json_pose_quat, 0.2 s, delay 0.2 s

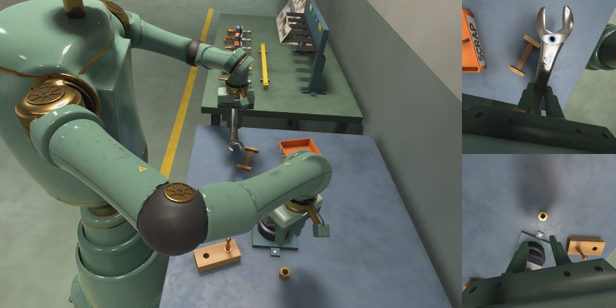R 503 -316 115, 1 1 -100, -88 -48 -1, 42. L 423 116 122, 0 0 -100, -99 10 0, 23. Base. Camera 296 -739 740, 11 75 -65, 99 -10 5
{"right": {"position": [0.503, -0.316, 0.115], "rotation": [0.008, -0.861, 0.509, 0.001], "gripper": 0.042}, "left": {"position": [0.423, 0.116, 0.122], "rotation": [0.000, -0.669, 0.743, 0.003], "gripper": 0.023}, "base": [0.000, 0.000, 0.000]}

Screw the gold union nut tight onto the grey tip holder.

{"right": {"position": [0.502, -0.353, 0.069], "rotation": [0.007, -0.919, 0.395, 0.000]}, "left": {"position": [0.423, 0.116, 0.123], "gripper": 0.000}}
